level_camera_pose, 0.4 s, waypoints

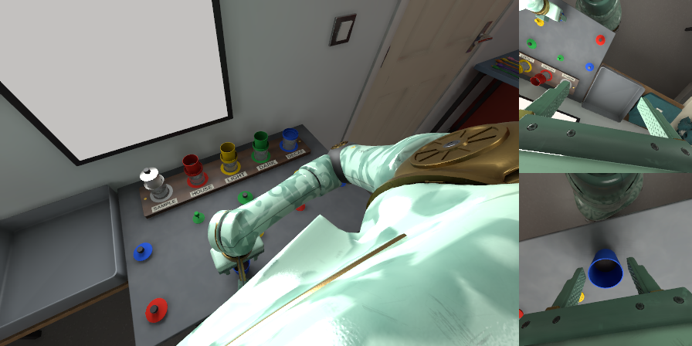R -49 587 160, 0 100 1, -89 0 -45, 67. L -342 160 89, 0 100 0, -75 0 -66, 110. Base. Head -41 52. Camera 631, 0 79 61, 100 0 0
R488647290500600501411500455067 L415540272500600500425500434110 B500500500 E500500

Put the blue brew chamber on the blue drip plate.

R488647290500600501411500455041 E501500
